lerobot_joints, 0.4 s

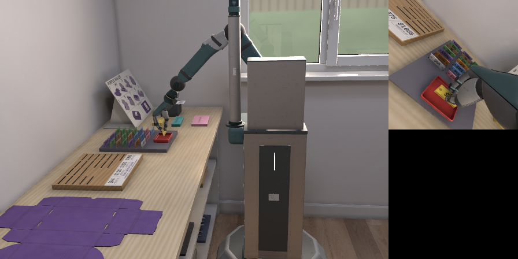R joints -90 25 111 15 0, 49 532 74, 0 -15 -99, 1 99 -15, 0, tips 15 40 125, 24 54 126, 6 54 125. Torso joints 532. Base. Camera -1861 87 698, 94 14 -31, 14 -99 -4
{"j1.pos": -89.6, "j2.pos": 25.1, "j3.pos": 111.1, "j4.pos": 15.3, "j5.pos": 0.1, "grip.pos": 0, "thumb_x.pos": 15.2, "thumb_y.pos": 39.6, "thumb_z.pos": 124.5, "index_x.pos": 23.8, "index_y.pos": 53.6, "index_z.pos": 125.8, "middle_x.pos": 6.2, "middle_y.pos": 53.9, "middle_z.pos": 125.0, "t1.pos": 532.5, "forward.pos": 0.0, "left.pos": 0.0, "turn_left.pos": 0.0}

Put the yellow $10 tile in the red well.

{"j1.pos": -89.6, "j2.pos": 30.1, "j3.pos": 104.8, "j4.pos": 24.1, "j5.pos": 0.1, "grip.pos": 0, "thumb_x.pos": 16.2, "thumb_y.pos": 46.3, "thumb_z.pos": 122.4, "index_x.pos": 23.1, "index_y.pos": 50.8, "index_z.pos": 124.3, "middle_x.pos": 5.9, "middle_y.pos": 50.4, "middle_z.pos": 123.4, "t1.pos": 532.5, "forward.pos": 0.2, "left.pos": 0.0, "turn_left.pos": 0.0}
